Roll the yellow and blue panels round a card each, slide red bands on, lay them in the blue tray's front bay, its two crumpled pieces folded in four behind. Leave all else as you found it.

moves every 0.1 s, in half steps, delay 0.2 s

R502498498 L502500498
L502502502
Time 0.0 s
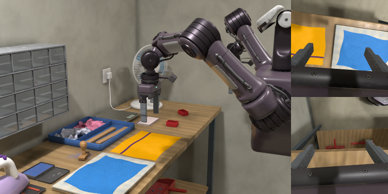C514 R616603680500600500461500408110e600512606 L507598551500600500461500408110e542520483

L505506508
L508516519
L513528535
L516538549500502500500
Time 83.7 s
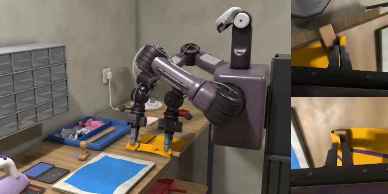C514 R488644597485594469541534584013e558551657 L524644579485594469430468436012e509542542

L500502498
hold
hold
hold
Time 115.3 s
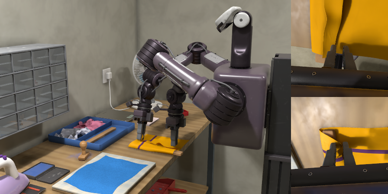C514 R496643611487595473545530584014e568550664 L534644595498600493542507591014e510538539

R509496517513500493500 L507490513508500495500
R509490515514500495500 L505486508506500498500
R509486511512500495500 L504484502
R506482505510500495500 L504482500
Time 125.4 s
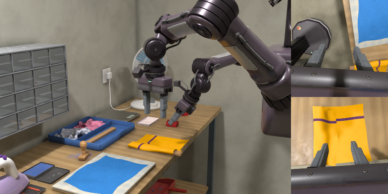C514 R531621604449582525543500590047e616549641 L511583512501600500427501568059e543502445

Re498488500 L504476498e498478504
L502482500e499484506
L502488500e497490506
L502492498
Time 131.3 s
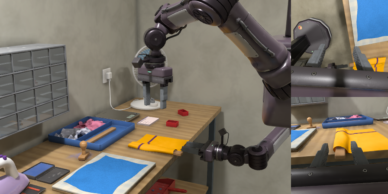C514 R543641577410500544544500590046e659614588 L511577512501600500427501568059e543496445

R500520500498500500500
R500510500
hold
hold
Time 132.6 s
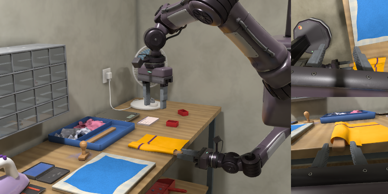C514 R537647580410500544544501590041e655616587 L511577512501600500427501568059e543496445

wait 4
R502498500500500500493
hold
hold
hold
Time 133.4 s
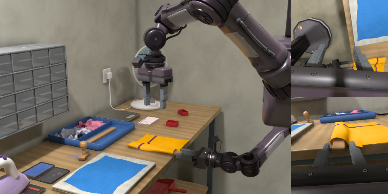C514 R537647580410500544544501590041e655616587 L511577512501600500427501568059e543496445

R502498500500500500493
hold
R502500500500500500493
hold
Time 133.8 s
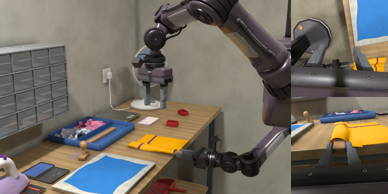C514 R537647580410500544544500590028e655616587 L511577512501600500427501568059e543496445

R502498500500500500493
R502498500500500500504
hold
hold
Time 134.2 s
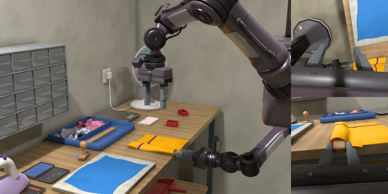C514 R537647580410500544544500590027e655616587 L511577512501600500427501568059e543496445

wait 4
R502498500487500507500
R502496502475500514500
R502494502469500515500
R504494504469500515500
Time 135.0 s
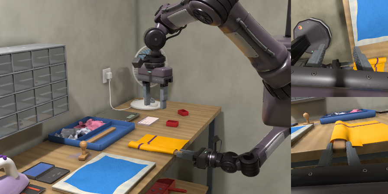C514 R537647580410500544544511589027e656616586 L511577512501600500427501568059e543496445

R504496504469500515500
R504496502469500517500
R502496502469500515500
R502496502469500515500
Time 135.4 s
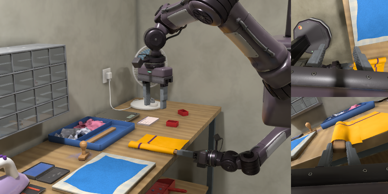C514 R537646581410500544541537584027e658616585 L511577512501600500427501568059e543496445

R504496502469500515500
R504496504469500515500
R502496504469500515500
R502496502469500515500
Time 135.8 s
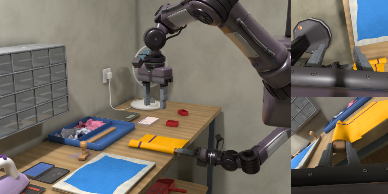C514 R538645581410500544535560572027e659615584 L511577512501600500427501568059e543496445

R504496504471500514500
R504498504471500514500
R502498504469500515500
R504496506469500515500
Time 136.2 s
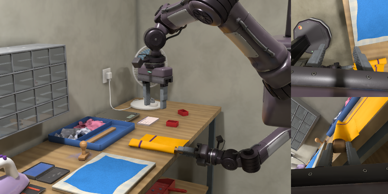C514 R538645582410500544527578556027e661615583 L511577512501600500427501568059e543496445

R504498506469500515500
R504498504469500515500
R504498504469500515500
R504498504469500515500
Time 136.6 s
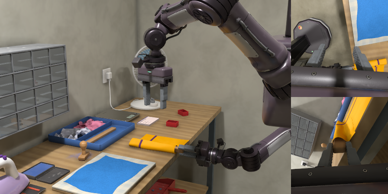C514 R538645583410500544518592536027e663615582 L511577512501600500427501568059e543496445

R504498504469500517500
R502498504471500516500
R502498506471500514500
R504498506469500515500
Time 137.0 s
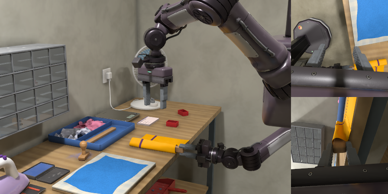C514 R539644584410500544506599513027e665615580 L511577512501600500427501568059e543496445

R506498505469500515500
R504498504471500514500
R504498504469500517500
R504498506469500517500
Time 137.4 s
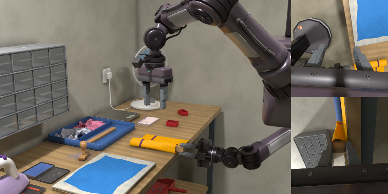C514 R539644585410500544496599490027e667614578 L511577512501600500427501568059e543496445

R504498506471500514500
R504498506471500514500e502498500
R504498506469500517500
R504498506469500517500
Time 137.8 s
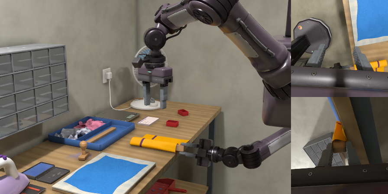C514 R540644586410500544484593467027e668614577 L511577512501600500427501568059e543496445

R504500504469500515500
R504498504469500515500
R504498504471500514500
R504500506471500516500
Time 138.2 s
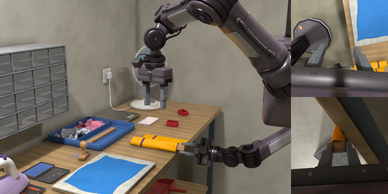C514 R540644587410500544474580446027e669613575 L511577512501600500427501568059e543496445

R504502506469500517500
R502500504469500515500
R502498504469500515500
R504500502469500515500
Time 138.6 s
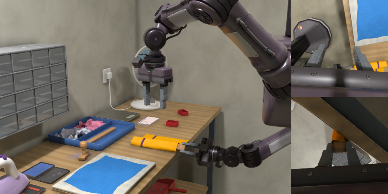C514 R541644588410500544466562430027e671613573 L511577512501600500427501568059e543496445

R504502504471500516500
R504502504471500516500
R504502502469500515500
R502500502469498515500
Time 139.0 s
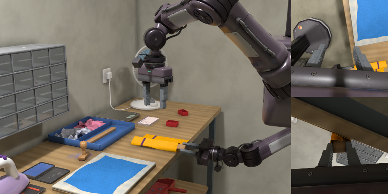C514 R541645589410500544460540418027e671613570 L511577512501600500427501568059e543496445

R502500504471500514500
R504500504471500516500
R504502504469500517500
R504502502471500514500
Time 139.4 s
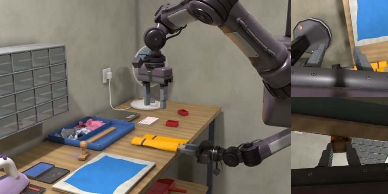C514 R541645590410500544457515411027e672612568 L511577512501600500427501568059e543496445

R502500502483500507500
hold
hold
hold
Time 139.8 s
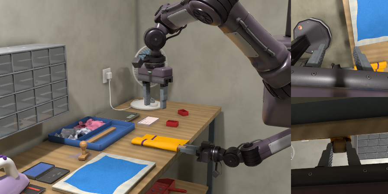C514 R542646590410500544456500410027e673612566 L511577512501600500427501568059e543496445

R502500500
R502502500
R502502500
R502502500
hold
R502500500
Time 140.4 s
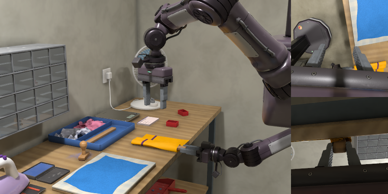C514 R542646590410500544456500410027e672612566 L511577512501600500427501568059e543496445

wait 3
R500500498
R498500494
R497498492
R499498492
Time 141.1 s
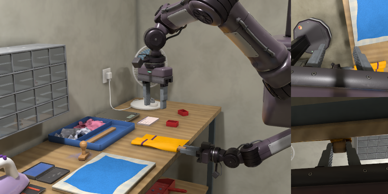C514 R541647590410500544456500410027e672612565 L511577512501600500427501568059e543496445

R499498492
R497498492
R497498492
R499500492
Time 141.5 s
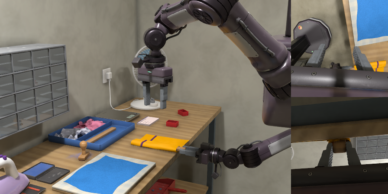C514 R541647588410500544456500410027e671612565 L511577512501600500427501568059e543496445

R500500496
hold
hold
hold
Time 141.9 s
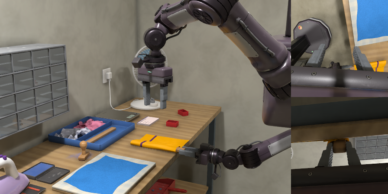C514 R540647587410500544456500410027e671613564 L511577512501600500427501568059e543496445

hold
R502498498514500495500
R502496498525500488500
R500494498529500486500
R500494496531500485500
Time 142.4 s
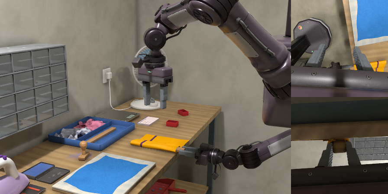C514 R540646587410500544457511411027e671613565 L511577512501600500427501568059e543496445

R500496496531500485500
R502498498531500485500
R500496498531500485500
R500496498531500485500
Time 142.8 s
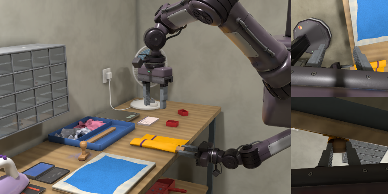C514 R539646586410500544459536416027e670613568 L511577512501600500427501568059e543496445

R500496496531500485500
R502496498531500485500
R500496496529500486500
R500498496529500486500
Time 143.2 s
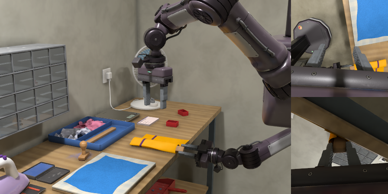C514 R539645585410500543465559427027e669614570 L511577512501600500427501568059e543496445

R500498496531500485500
R500498496531500485500
R500498496529500486500
R499498494529500486500
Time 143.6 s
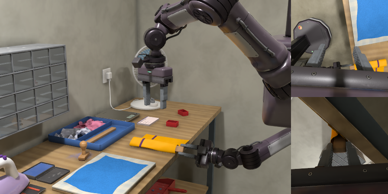C514 R539645584410500543473578444027e668614573 L511577512501600500427501568059e543496445

R499498494531500485500
R500500496531500485500
R500500496531500485500
R500498496531500483500
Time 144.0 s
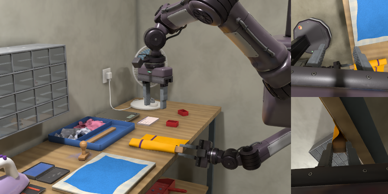C514 R538645583410500543482591464027e666614575 L511577512501600500427501568059e543496445

R499498494529500484500
R499500494529500486500
R500502496531500485500
R500500496527500486500
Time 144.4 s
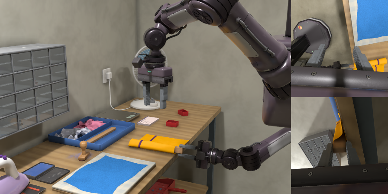C514 R538645582410500543493599486027e665615576 L511577512501600500427501568059e543496445

R498500494515500491500
R497500490506500498500
R497500490
R497498490
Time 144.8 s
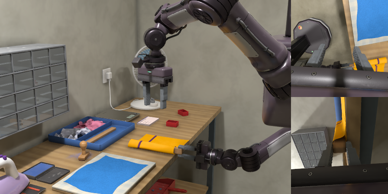C514 R537645581410500543500600500027e663615577 L511577512501600500427501568059e543496445

R497498490
R497498492
R497500492
R497500492
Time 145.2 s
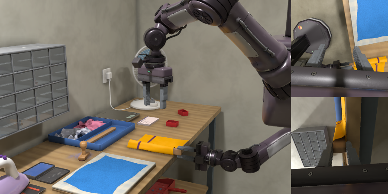C514 R536645578410500543500600500027e662616575 L511577512501600500427501568059e543496445

R497500490
R499498492
R499498494
hold
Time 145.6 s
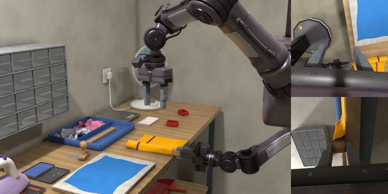C514 R535645577410500543500600500027e661616574 L511577512501600500427501568059e543496445

hold
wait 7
R502500500
R500500496
R499500494
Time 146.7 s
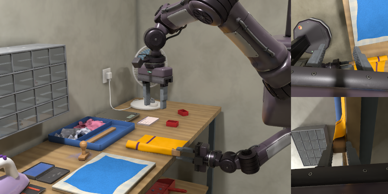C514 R535645576410500543500600500027e661616574 L511577512501600500427501568059e543496445

R499500494
R499500494
R498498494
R497498492
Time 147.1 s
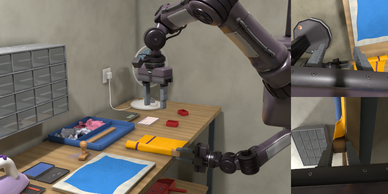C514 R534645575410500543500600500027e660616573 L511577512501600500427501568059e543496445

R497500492
R499500492
R499498492
R497498492
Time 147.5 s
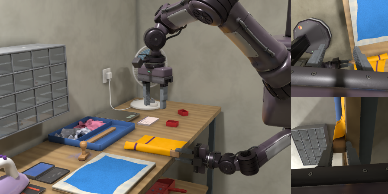C514 R533645573410500543500600500027e659617571 L511577512501600500427501568059e543496445

R497498492
R497500492
R498500494
R499498494
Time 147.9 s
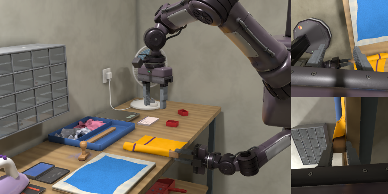C514 R533645571410500543500600500027e659617570 L511577512501600500427501568059e543496445

R499498492
R497500492
R498500494
hold
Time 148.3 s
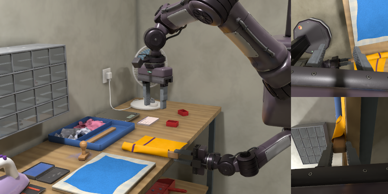C514 R532645570410500543500600500027e658617569 L511577512501600500427501568059e543496445

hold
R502498500
hold
hold
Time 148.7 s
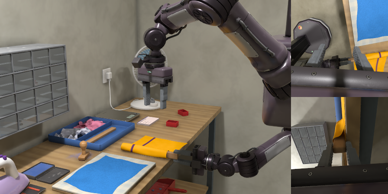C514 R531645569410500543500600500027e657617569 L511577512501600500427501568059e543496445

hold
R502500502
R502500502500500498500
hold
R502500500
hold
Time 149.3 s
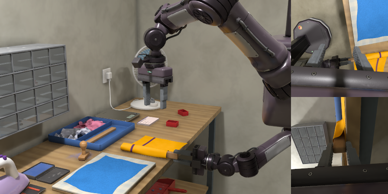C514 R532645569410500543500600500027e657617569 L511577512501600500427501568059e543496445

hold
hold
hold
hold
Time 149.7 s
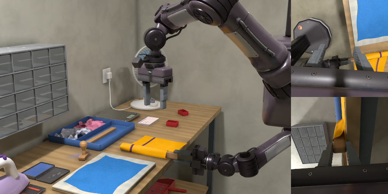C514 R532645569410500543500600500027e657617569 L511577512501600500427501568059e543496445

hold
hold
R500500498
R500500496
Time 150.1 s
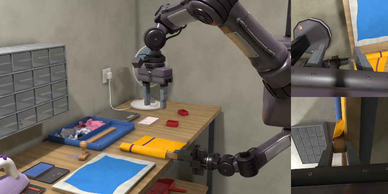C514 R532645569410500543500600500027e657617569 L511577512501600500427501568059e543496445

R499500494
R499500494498500498500
R498500494
R498500494
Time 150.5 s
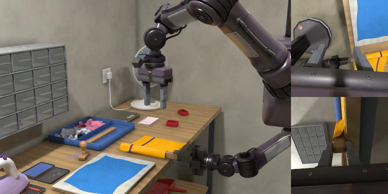C514 R531645568410500543500600500027e657617568 L511577512501600500427501568059e543496445

R499500494
R499500494
hold
hold
